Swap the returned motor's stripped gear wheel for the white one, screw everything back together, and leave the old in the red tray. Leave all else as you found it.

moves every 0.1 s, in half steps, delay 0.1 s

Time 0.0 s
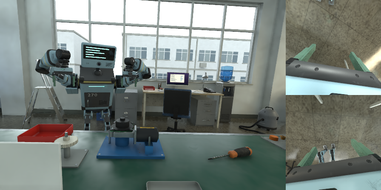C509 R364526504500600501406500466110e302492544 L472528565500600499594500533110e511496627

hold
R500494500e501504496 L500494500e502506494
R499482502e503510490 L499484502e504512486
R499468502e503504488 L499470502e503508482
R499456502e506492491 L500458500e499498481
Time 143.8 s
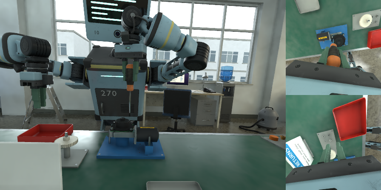C509 R406533382500600500497500600019e340485420 L490505387500600500411500545029e559478407

L508522500500568500500e521486514
L506516502499540502500e515484512
L502506501e507492506
L500500500500502500500e499494502
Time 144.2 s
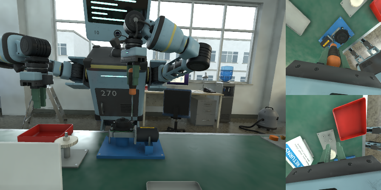C509 R406533382500600500497500600019e340485420 L492509387500600500445500584029e563478409

hold
hold
L500500500
hold
hold
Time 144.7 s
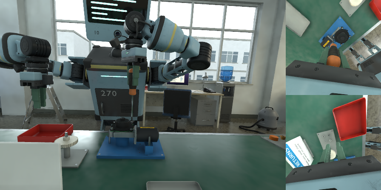C509 R406533382500600500497500600019e340485420 L492509387500600500446500584029e563477409

L498514499
L496530499
L499534498
L500528500
L500522500
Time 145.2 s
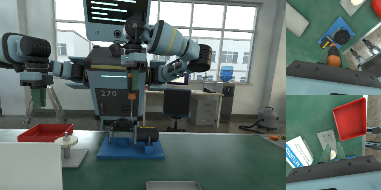C509 R406533382500600500497500600019e340485420 L492514387500600500446500584029e563480408

L500516500
L500512500
L500508500500494500500
L500504500500452500500e499492502
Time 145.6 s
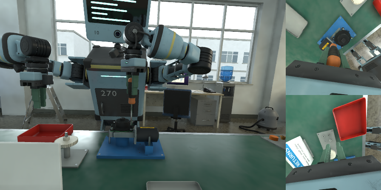C509 R406533382500600500497500600019e340485420 L492518387500600500446500584029e564482408

L501504498500408500500
L501504498498388499500e504482507
L499504498498384499500
L501504496498384499500e502476509
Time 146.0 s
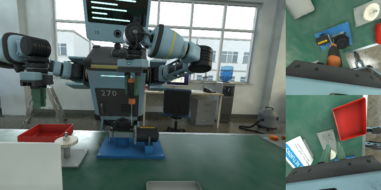C509 R406533382500600500497500600019e340485420 L492518387500600500409500542029e564479409

L501504496498384499500
L501502496498384499500
L501500496499384498500e498476508
L501502496497384497500
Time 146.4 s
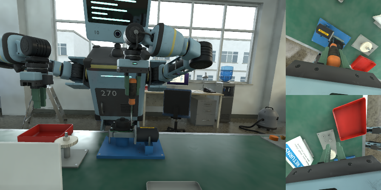C509 R406533382500600500497500600019e340485420 L492519387499600501415500448029e565474411

L502502499497384497500e501476511
L502502499497384497500
L502502499497384497500e499472512
L502502499499384498500
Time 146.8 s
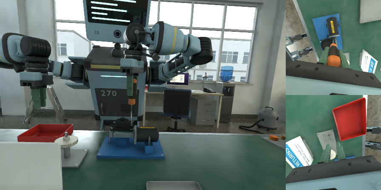C509 R406533382500600500497500600019e340485420 L492519387499600501486501401029e565469413

L502502499499384498500e496470514
L502502499499382498500
L502502499497384497500
L502502501499384498500e493470513
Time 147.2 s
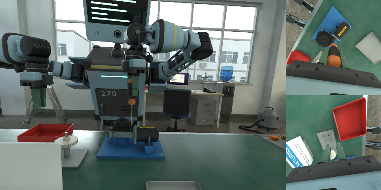C509 R406533382500600500497500600019e340485420 L492519387499600501567501426029e564464416

L502502501499384498500
L502502501499384498500e490466516
L502502501499384498500
L500502500499384498500e485466517
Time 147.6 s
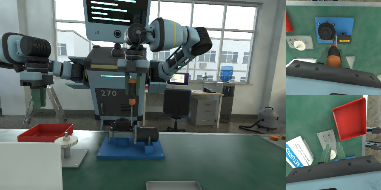C509 R406533382500600500497500600019e340485420 L492519387499600501600501493029e564458418

L500502500499384498500
L500502500501384498500e481466516
L500500500501398498500
L500494500501466498500e504512493
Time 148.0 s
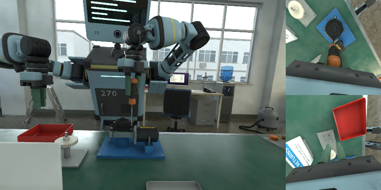C509 R406533382500600500497500600019e340485420 L492519387500600501562500578029e560450423

L500488500500544500500
L502490499500590500500
L502496499500610500500
L500500500500616500500
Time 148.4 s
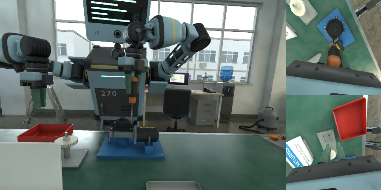C509 R406533382500600500496500600019e340485420 L493517387500600500580500561029e562456420

L500500500500618500500e506528485
L501500498500618500500
L501500498500618500500e504526486
L498502499502616501500
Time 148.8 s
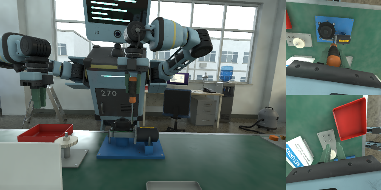C509 R406533382500600500497500600019e340485420 L493517387500600500597500477029e564463416

L498500499502616501500e499524487
L501500498500618500500
L501500498500618500500e501522490
L500500500500618500500
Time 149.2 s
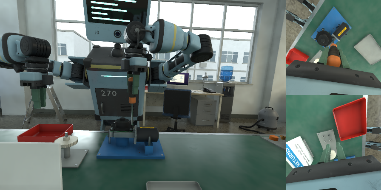C509 R406533382500600500497500600019e340485420 L493517387500600500533500406029e565470413

L498500499500618500500e497522489
L498502499500618500500
L498500499500618500500e496520491
L498500501502616501500
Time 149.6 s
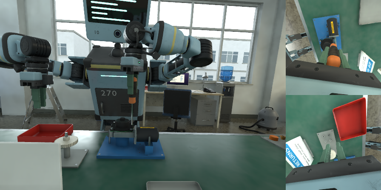C509 R406533382500600500497500600019e340484420 L492517386500600500458500409029e565474411

L498500501502618501500e496522491
L498500499500618500500
L500500500499616502500e496518493
L499500502502618501500
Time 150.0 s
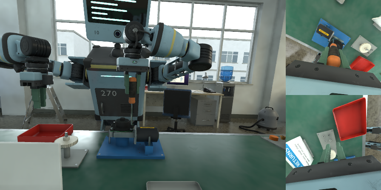C509 R406533382500600500497500600019e340485420 L492517386500600500403500475029e564479409

L499502502502612501500e495512495
L499506502500576500500
L500508500499536502500e505498503
L500506500500512500500
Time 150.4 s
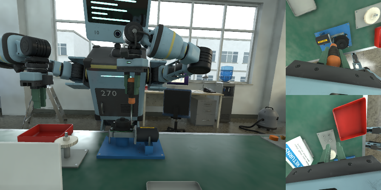C509 R406533382500600500497500600019e340485420 L492518387500600500414500551029e564482408

L501504498500504500500
hold
hold
L500502500498450499500
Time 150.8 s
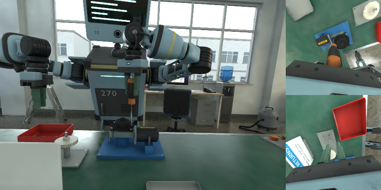C509 R406533382500600500497500600019e340485420 L492518387500600501416500554029e564481408

L500502500498402499500e504482507
L501502498498384499500
L501502498498384499500
L501502498499384498500e498480506
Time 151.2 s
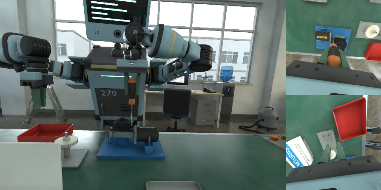C509 R406533382500600500497500600019e340485420 L492518387500600501400500499029e564479409

L501502498499384498500
L501502496498382499500e503474511
L501502496498382499500
L501502498497384497500
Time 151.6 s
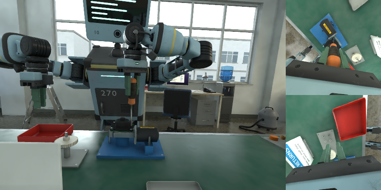C509 R406533382500600500497500600019e340485420 L492519387499600501445501416029e565473411

L502502499497384497500e499476510
L502502499499384498500
L504502499498384499500e501474513
L502502499497384497500
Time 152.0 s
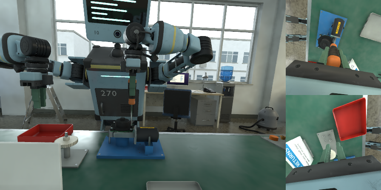C509 R406533382500600500497500600019e340485420 L492519387499600501519501402029e565470413

L502502499499384498500e496470514
L502502499499384498500
L502502501499384498500
L502502501499384498500e492468514
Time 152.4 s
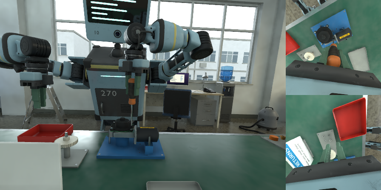C509 R406533382500600500497500600019e340485420 L492519387499600501587501451029e565464416

L502502501499384498500
L502502501499384498500
L500502500499384498500e486466515
L500502500499384498500
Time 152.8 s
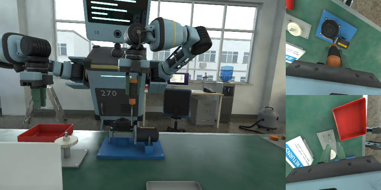C509 R406533382500600500497500600019e340485420 L493519387499600500589501546029e563456420

L500500500499398498500
L500494500501468498500
L501488498501544498500
L502490499500590500500
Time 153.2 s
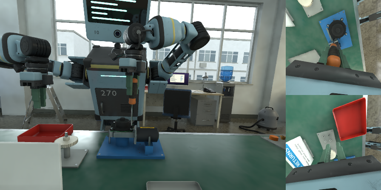C509 R406533382500600500497500600019e340485420 L492518387500600500560500580029e562454420

L502496501500610500500
L500500500500616500500e508530486
L499500498500618500500
L501500498500618500500e504526486
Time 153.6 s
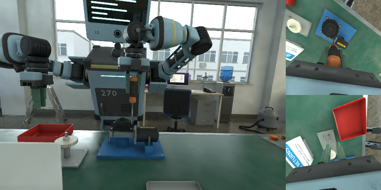C509 R406533382500600500496500600019e340485420 L493517387500600500598500522029e564460418

L501500498502618501500
L498500499502618501500e502526486
L499500498500616500500
L498500499500618500500e501526488
